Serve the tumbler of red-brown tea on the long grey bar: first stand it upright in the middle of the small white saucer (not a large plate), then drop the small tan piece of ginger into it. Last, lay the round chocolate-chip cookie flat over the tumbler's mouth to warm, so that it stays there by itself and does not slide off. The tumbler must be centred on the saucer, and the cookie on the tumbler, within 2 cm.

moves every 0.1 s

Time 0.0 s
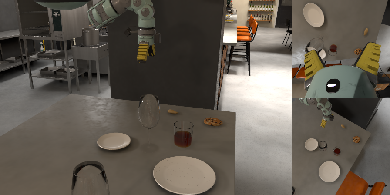C522 R499568524500600500530500595087e459522530

hold
R502503499500496501500
R505507497500491501500
R510513495500485502500
R513518493501479503500e519515502
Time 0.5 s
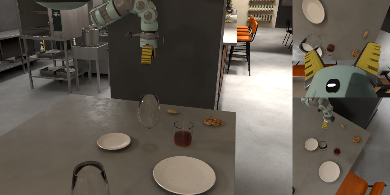C522 R502572522498600500515500599087e462523530

R516520491500473505500e526518503
R517521490500470506500e530517504
R518519489498469508500e533512506
R518517489497469510500
R518512489495470511500
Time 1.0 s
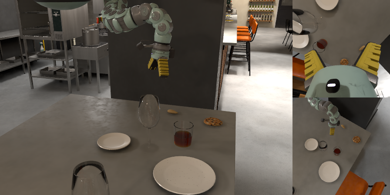C522 R511582517485599495463499593087e478531532

R518508490493471512500
R517503490490472514500
R517500490488473514500
R516497490486474514500
R516495491484475513500
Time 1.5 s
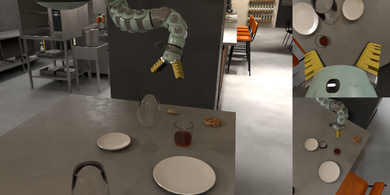C522 R519583512470589466424499565087e495532541

R516492491481476512500
R515490491480476511500e507518521
R514489492479477510500
R514487492478478508500
R513486491475480507500e492515514
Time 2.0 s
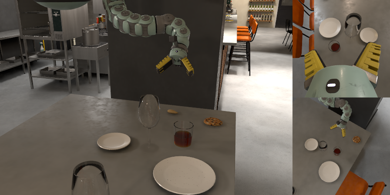C522 R526577507478563426404500529087e498538551

R512485492475480506500e489518511
R513484494475480504500e485517508
R513482493475480502500e482516504
R511484494476482500500
R510486494478483499500
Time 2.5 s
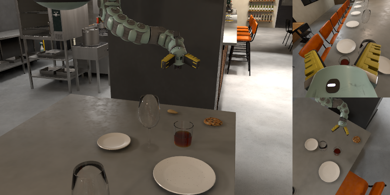C522 R532569504505523403400500495087e491547555

R508488495482486498500
R505491496487490498500
R504495498493494498500
hold
R500500500499500500500
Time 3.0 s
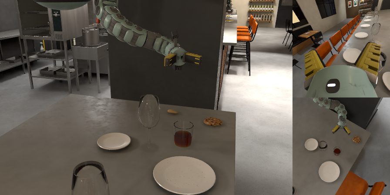C522 R535566502518507402402500482087e487549553

hold
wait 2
R500501500
R500505500e500505500
R500510500e500510499
R499516500e499516499
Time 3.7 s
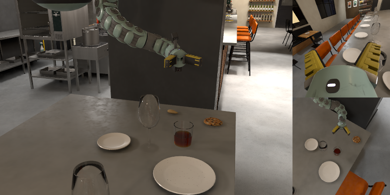C522 R535568502517507402402500483087e487551553

R500520500e500520500
R500524500e500523501
R500527500e501525502
R500525500e500523501
R500523500e500523501
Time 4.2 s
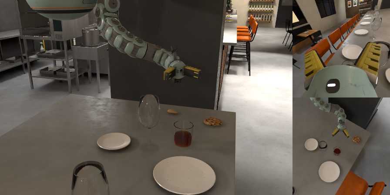C522 R535581502517507402402500483087e487563554

R500520500e500521500
R500521500e500521500
R500522500e500521500
R500521500e500521500
R500520500e499520499
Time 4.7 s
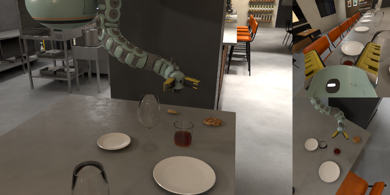C522 R535591502517507402402500483087e487574554

R500521500e499521499
R499522500e499522499
R500522500e500522500
R500522500e500522500
R500522500e500522500
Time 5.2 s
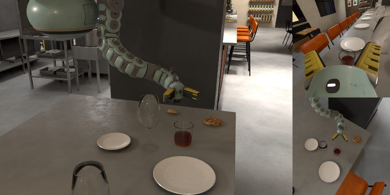C522 R535603502517507402402500483087e487585554

R500522500e500522500
R500522500e500522500
R500521500e500521500
R500520500e500520500
R500519500e500520500
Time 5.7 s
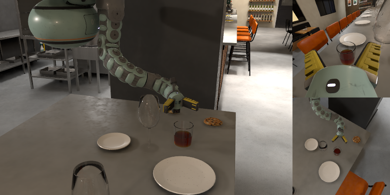C522 R535614502517507402402500483087e487597554

R500520500e500520500
R500520499e500520500
R500518500e500519499
R500513500e499516497
R500507500e499509498
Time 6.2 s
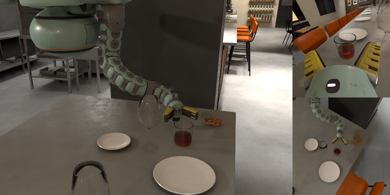C522 R535624502517507402402500483087e487607553

hold
R500501500
hold
hold
hold
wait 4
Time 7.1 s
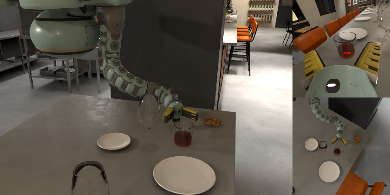C522 R535624502517507402402500483087e487607553

hold
hold
R499503491
R498506481
R497508474
R498509473
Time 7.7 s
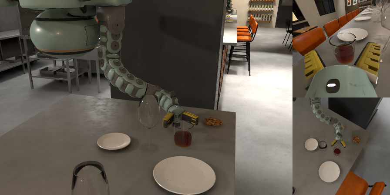C522 R534627494517506402401500483087e487608551

R498508476
R498506481501500500500
R499504490
R501502497501499500500
R500501500
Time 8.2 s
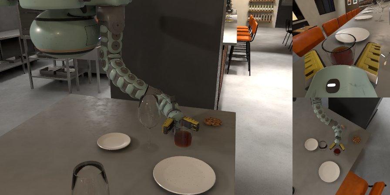C522 R533629488517507402402500483087e488609550

R499500499500500500460
R500500500500500500460
R501500500500500500460
R500500500500500500460
R500500500500500500460
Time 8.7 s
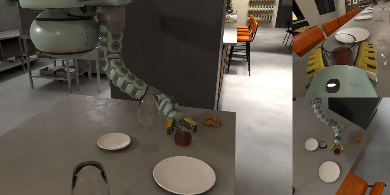C522 R533629488517507402402500483069e488609550

R499500500500500500460
R500500500500500500460
R500500500500500500490
R500500500500500500490
R500500500500500500490
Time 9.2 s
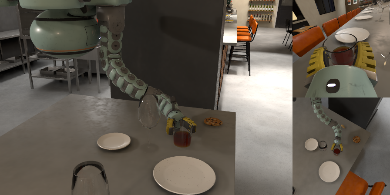C522 R533629488517507402402500483064e488609550

hold
hold
hold
hold
R500498500
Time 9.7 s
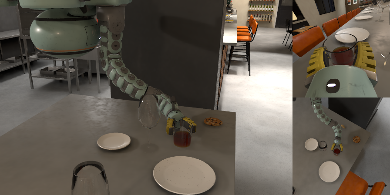C522 R533629488517507402402500483064e488609550

R500493500e500493500
R500484500e500485500
R501476500e500478499
R501471500e498475497
R501473500e499476498
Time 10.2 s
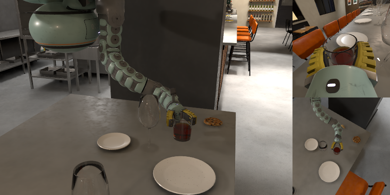C522 R533619488517508402402500482064e487601549

R501476500e500478500
R499478499e500478500
R500477499e500478500
R500477500e500478500
R500479500e500478500
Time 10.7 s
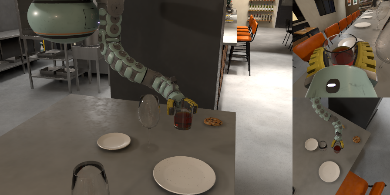C522 R533607488517508402402500483064e487589549

R500480500e501480501
R501485500e503483504
R501493500
hold
R499500500
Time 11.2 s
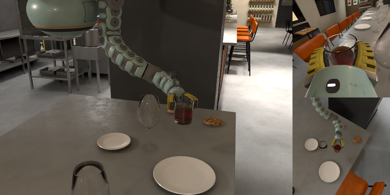C522 R533603488517508402402500483064e488582550

hold
hold
hold
hold
Re498506504
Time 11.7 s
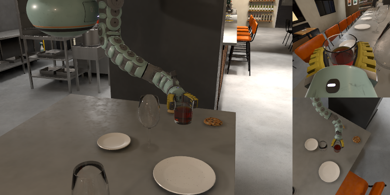C522 R533603488517508402402500483064e488582550

hold
R501499501e498509506
Re498510506
R500499500e499509506
Re499508506
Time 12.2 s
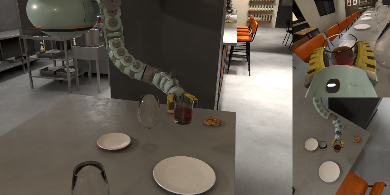C522 R533603488517507402401500483064e487587553

R501499501
Re500507507
Re501508508
Re502507508
R499499502500500500500
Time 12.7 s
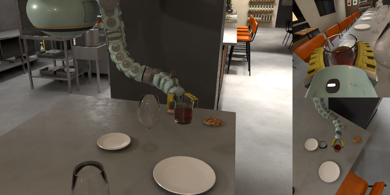C522 R533603488517508402401500483064e487590557

R493501507500501499500
R486503513e487508510
R482505519500502500500e483509514
R477506522500504500500
R473508527499504500500
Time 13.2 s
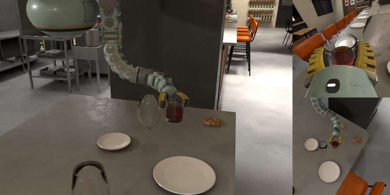C522 R524605497513508401401500486064e480594562

R470509529499504500500
R469509530499505500500
R469509530499505500500
R467510530499504500500
R465509528499505500500
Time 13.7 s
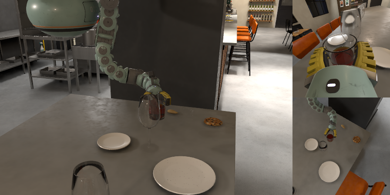C522 R508610513507507401400500493064e466597571

R462510522499505500500
R460509512499505500500e471502513
R457509500500505500500
R459507488500504500500
R462506478499503500500
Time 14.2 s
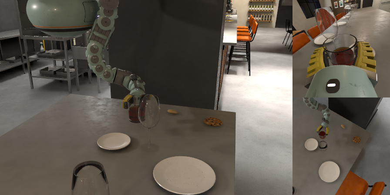C522 R487615515499507400400500501064e450597575

R466504471499503500500e479496489
R469503467e483496491
R471502467501502500500e485495489
R474502468
R478504471500501500500
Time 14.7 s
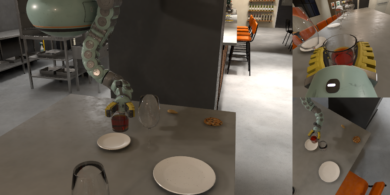C522 R471617498495507400400500505064e441595569

R481508476
R487512484500501500500
R493514492
R498511497
R500506499
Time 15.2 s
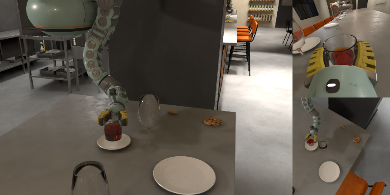C522 R466623492494507400400500506064e441596565

hold
hold
hold
R501500500
R501502501501500499500
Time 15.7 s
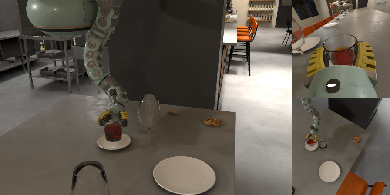C522 R466623492494507400400500506064e441596565

R502504501
R502504501
R502504501
R501504500
R500504500
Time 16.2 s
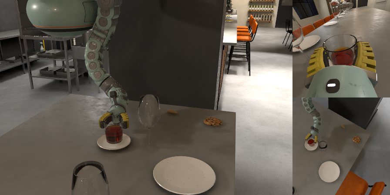C522 R466626492494508400400500506064e443597565

R501503500
R501503500
R501503500
R500504500
R500499500
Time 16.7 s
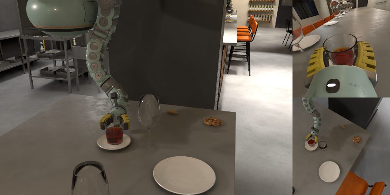C522 R467627493494507400400500506064e444598565

hold
R499498499
hold
hold
hold
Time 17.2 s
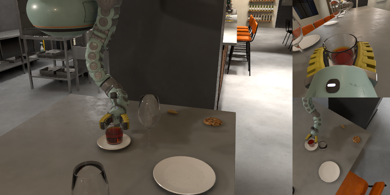C522 R467627492494508400400501506064e444598565

R500500500500500500520
hold
hold
R500499500
hold
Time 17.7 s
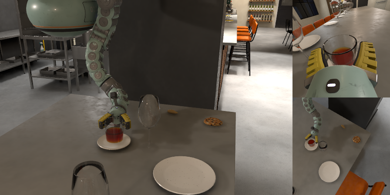C522 R467627492494508400400501506077e444598565

hold
hold
hold
hold
hold
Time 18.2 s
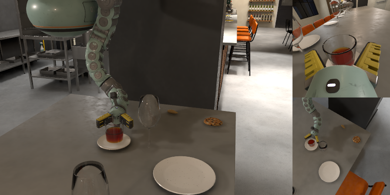C522 R467627492494508400400501506087e443598565

R500489504
R500481508
R500485507e493496509
R500494503e501502512
Re506505513
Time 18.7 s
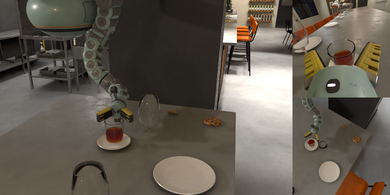C522 R467621495494508400400501506087e441596568

R500500500e507505513
Re507504512
Re507504511
R501499501e507503511
R506490507502498500500e503499516
